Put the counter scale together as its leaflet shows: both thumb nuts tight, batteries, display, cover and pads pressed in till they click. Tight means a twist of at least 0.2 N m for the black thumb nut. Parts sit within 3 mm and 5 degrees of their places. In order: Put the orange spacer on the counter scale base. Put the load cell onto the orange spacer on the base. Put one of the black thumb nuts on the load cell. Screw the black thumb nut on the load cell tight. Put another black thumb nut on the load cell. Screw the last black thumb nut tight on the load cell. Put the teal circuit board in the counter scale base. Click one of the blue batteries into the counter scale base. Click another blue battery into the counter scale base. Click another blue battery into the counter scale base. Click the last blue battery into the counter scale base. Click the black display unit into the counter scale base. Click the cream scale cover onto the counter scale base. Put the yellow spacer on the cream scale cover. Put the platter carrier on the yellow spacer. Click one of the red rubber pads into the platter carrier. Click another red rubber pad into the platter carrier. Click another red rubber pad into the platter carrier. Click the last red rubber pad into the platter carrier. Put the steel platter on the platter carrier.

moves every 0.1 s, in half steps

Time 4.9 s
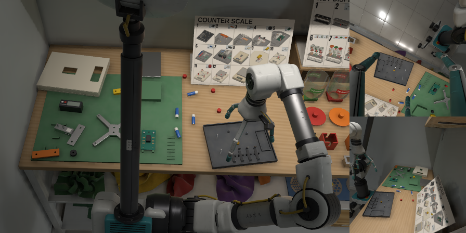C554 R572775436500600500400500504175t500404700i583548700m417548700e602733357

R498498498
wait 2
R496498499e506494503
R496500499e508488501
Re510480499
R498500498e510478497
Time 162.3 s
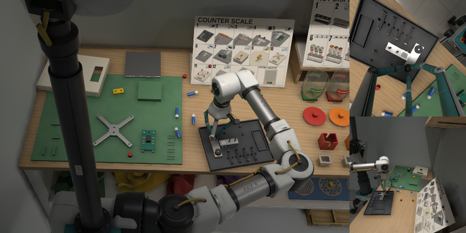C554 R557828474500600500402500482025t500482698i518507699m485512699e601757396

R498462500t500497501i500504500m497499500
R496470499t500498501m498499500
R496480498
Rm499499500
hold
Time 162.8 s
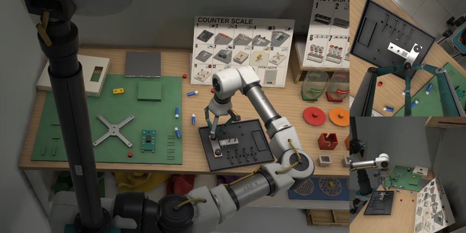C554 R557823474500600500402500482028t500480699i518510699m483511699e601756397

hold
R496486499500498500500t500497500i502502500m497502500
R490478499500494500500
R478476499500488500500e497490508
R464486497500480500500t500499500
R450494496500470500500i501500500
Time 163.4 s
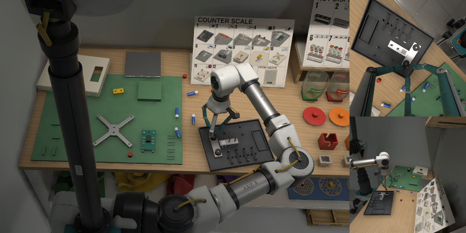C554 R554820474500600500403500476034t500476700i520512699m479512699e600755398

R434496496500462500500
R420496496500452500500
R406496494500444500500
R390498494500432500500
R378498495500426500500
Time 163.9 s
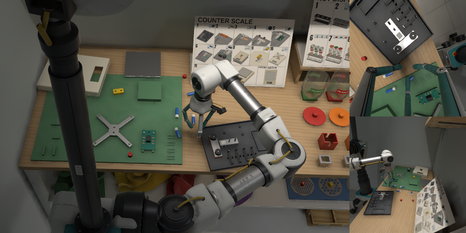C554 R540820474500600500415500447035t500476700i521512699m479512699e595755407

R368498493500420500500e449500570
R364498493500418500500
R370498493500420500500
R382498493500426500500
R396498495500436500500
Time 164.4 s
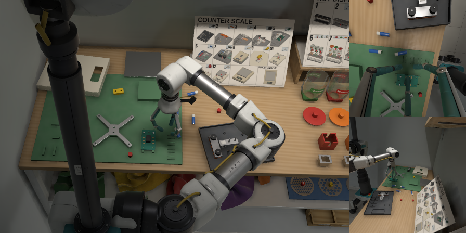C554 R509820472500600500465500406035t500476700i521512699m479512699e582755423

R410498495500446500500
R426504495500456500500
R442512497500464500500
R460522497500476502500
R476528497500486502500
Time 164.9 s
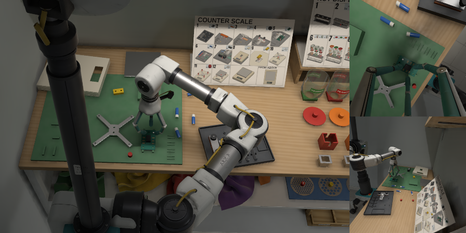C554 R494822472501600500498500400035t500476700i521512699m479512699e572757431

R490522497
R496512498
R498502498
hold
hold
R498514498
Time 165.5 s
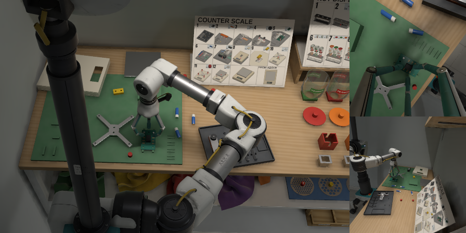C554 R493825472500600500500500400035t500476700i521512699m479512699e572758431

R496528498
R496542498500500498500
R498542498
R498536498
R498526498
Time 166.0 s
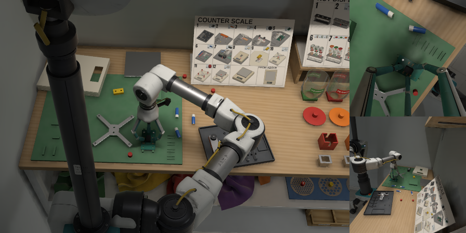C554 R493832472501600500500500400035t500476700i521512699m479512699e571762431

R498514498
hold
hold
hold
Rt500506500i495498500m504497500
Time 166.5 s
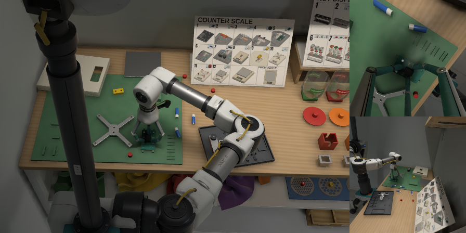C554 R493835471500600500500500400035t500476700i521512699m480512699e571763431

Rt500511500i491495500m509495500
R498494498t500511500i491495500m509494500
R498488498t500507498i491495497m509495497
R498480500t500513494i482490492m518490492
R498470500t500519492i475485488m525486488e504482499
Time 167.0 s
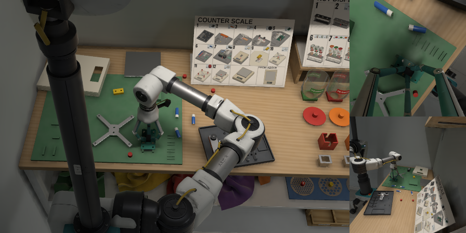C554 R493833471501600500500500400015t500487698i513507699m487507698e571762431

R498464500i476486489
R498460498t500516494
R496468498i476487489
R498478498m523488490
hold
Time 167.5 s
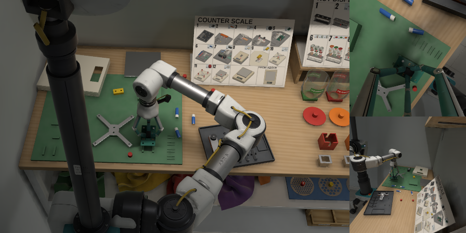C554 R493827471501600500500500400014t500488698i513507698m487507698e571758432

R498496498
hold
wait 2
R498478498
R502460498500498500500
R512450500502492500500i475488489m524488489
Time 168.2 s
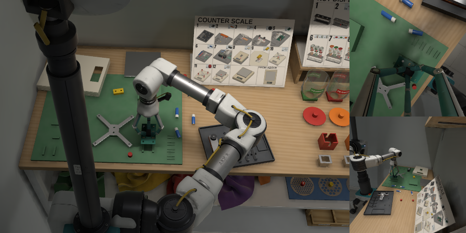C554 R493825471500600500501500400014t500488698i513507698m487507698e572757432

R526460501500482500500
R546474506500472500500
R561488510500462500500
R579494512500452500500
R595496512500442498500
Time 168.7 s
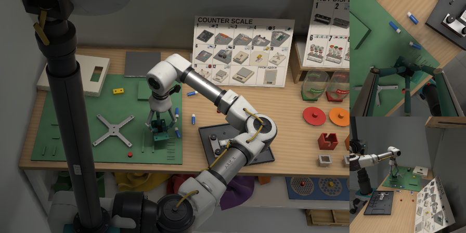C554 R506819474500600500527500404014t500488698i512507698m487507698e578755426

R613496514500432498500
R627498516500422498500t500515495m525489489
R641498520500412498500
R651498521500406498500
R654496522500404498500e551492430
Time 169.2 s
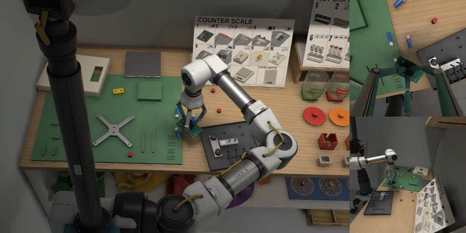C554 R535819478501600501578500437014t500489698i513507699m488507698e591755412

R653496521500406498500e545492435
R643496520501412496500e535492444
R629496518501420496500
R613496516501430496500
R597496512500438498500
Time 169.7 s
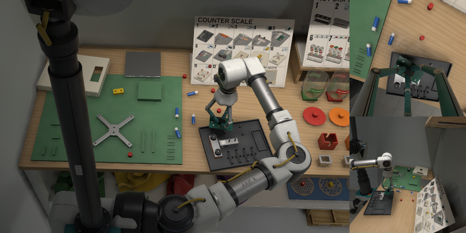C554 R565819483501600501600499493014t500489698i513507699m488507698e599753401

R579504510500450498500t500513495i474488488m526489489
R563512508500460498500
R544534506500470498500
R528554504500480498500
R514562500500488498500
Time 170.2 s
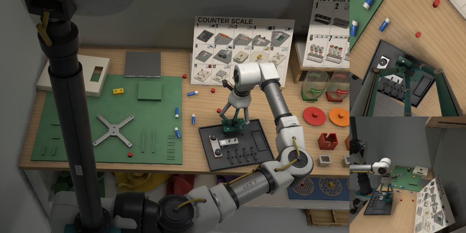C554 R577826485501600501598498519014t500489697i513507698m488507698e600755398

R506554499
R500532498
R498514498502500500500
hold
R498498498
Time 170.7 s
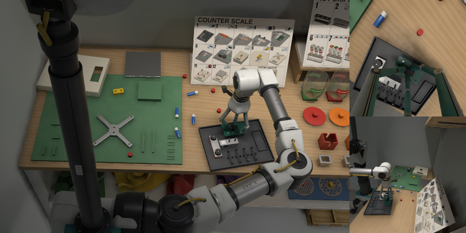C554 R577832485502600502598498520014t500489697i513507698m488507698e600757398

hold
Rt500513496i473489488m527490489
R496500499501500496500
R494502499503500494500
R494506499
R494510497
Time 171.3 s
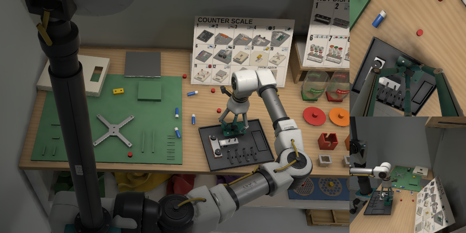C554 R577833485504600503598496520014t500489698i513507698m488508698e600757398

R498512498
R498512498
hold
hold
R499502496500500500500
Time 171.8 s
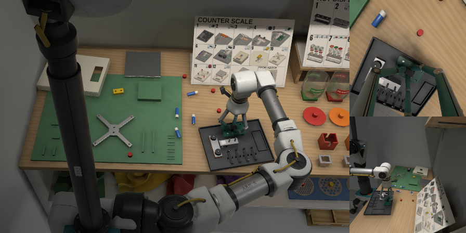C554 R577834485504600503598496520014t500489698i513508698m488508698e600758398

R499494496502502500500t500512496i473490488m526490489
R499492496504502501500
R499490496
Ri471490487m527490488
hold
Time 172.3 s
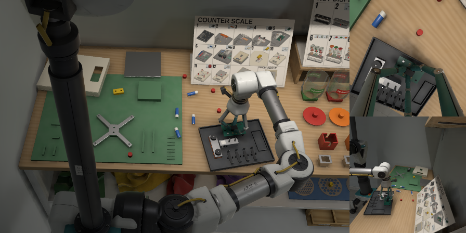C554 R577833485504600504598496519014t500489698i513508698m488508698e601757396

hold
Rt500511496i472490488m527490489
R496498498498498500500
R496502498
R496508498
R498512498
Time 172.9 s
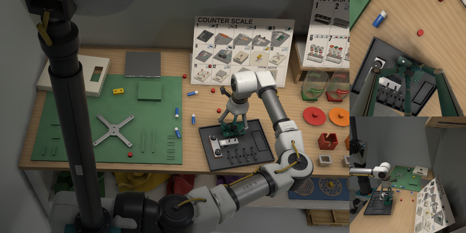C554 R577833485504600504598496520014t500489698i512508698m488508698e601758397

R498512498
hold
hold
R498502498
R498492498500498498500t500510497m527491489
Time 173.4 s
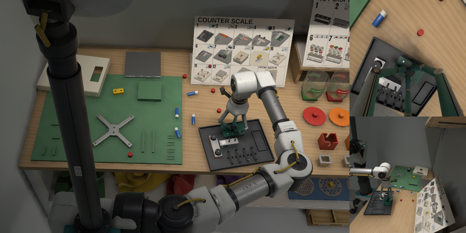C554 R577834485504600504598496520014t500489697i512508698m488508698e601758397

R498490498
R498488498
hold
hold
hold
R498498500500500502500
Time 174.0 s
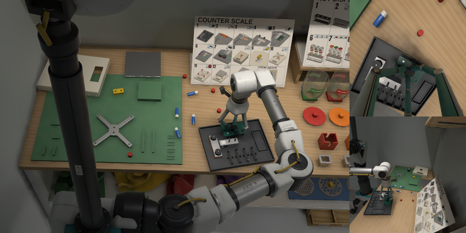C554 R577833485504600504598495521014t500489698i512508698m488508698e601757397

R498500500
R498504500
R498504500
hold
R496500499t500509497i471490487
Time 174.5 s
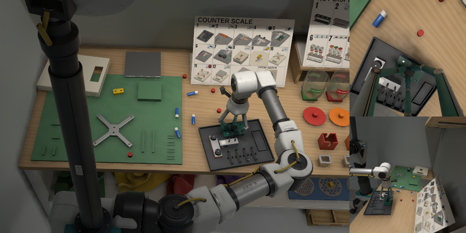C554 R577834485503600504598496521014t500489698i512508698m488508698e601758397

R496498498
hold
R497498496
hold
R499498494
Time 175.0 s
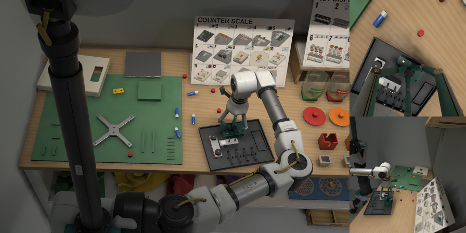C554 R576834485504600504598496521014t500489698i512508698m488508698e601758397

hold
R501498496
R500498498
R500498500
hold
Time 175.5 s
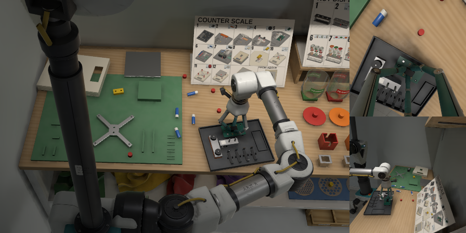C554 R577834485503600504598496521014t500489698i512508698m488508698e601758397

R500496502
R498496502
Rt500508498i470490487m528491488
R496498501
R496498499
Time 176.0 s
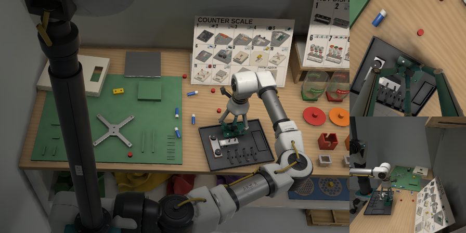C554 R577834485503600504598496521014t500489698i512508698m487508698e601758397

hold
R496498498
hold
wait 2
R498504498
R498510498
